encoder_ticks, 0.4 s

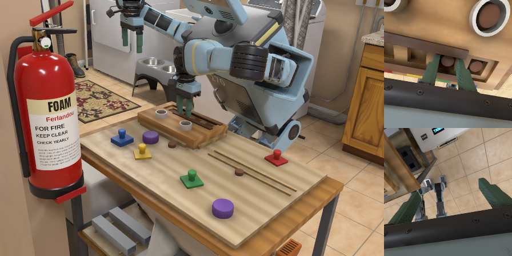R joints 155 59 -85 120 -61 108 -114, 394 -271 1016, 0 0 -100, 0 -100 0, 110. L joints 145 28 -101 127 104 -78 107, 370 77 855, 0 0 -100, 18 -98 0, 32. Torso joints 282. Base. Camera 1115 1125 1415, -54 -72 -44, -81 58 5
3809,2724,1076,3412,1359,3274,749,110,3703,2361,895,3496,3230,1160,3265,32,282,0,0,2048

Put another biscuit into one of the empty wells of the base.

3809,2722,1076,3411,1359,3274,749,110,3744,2435,919,3437,3294,1097,3138,41,282,0,0,2048
